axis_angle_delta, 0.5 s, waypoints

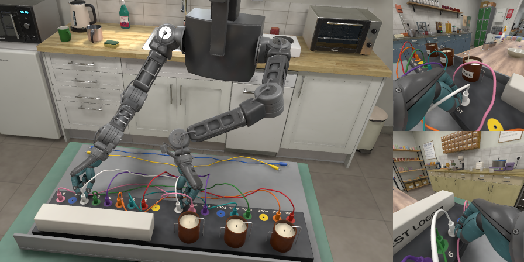R 768 -291 65, 53 28 -80, 51 -86 4, 0, tips 16 45 121, 17 54 124, 7 45 62, -10 43 56. L 701 39 65, 52 -19 -83, -33 -94 1, 0, tips 13 -45 121, 18 -53 124, 6 -45 62, -10 -43 56. Base. Camera 1387 269 899, -78 -21 -59, -28 96 3

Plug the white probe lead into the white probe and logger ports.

right position: 0.1 0.3 -0.1; rotation: 0.67 -0.58 0.47 0.4; thumb: -0.1 -0.3 0.3; index: -0.2 0.6 0.2; middle: -0.1 -0.2 1.2; ring: 0.0 -0.3 1.0
left position: 0.2 -0.3 0.0; rotation: -0.10 -0.50 -0.86 0.6; thumb: 0.2 0.4 0.3; index: -0.2 -0.5 0.1; middle: 0.0 0.1 1.2; ring: 0.0 0.3 1.1
base: 0.0 0.0 0.0
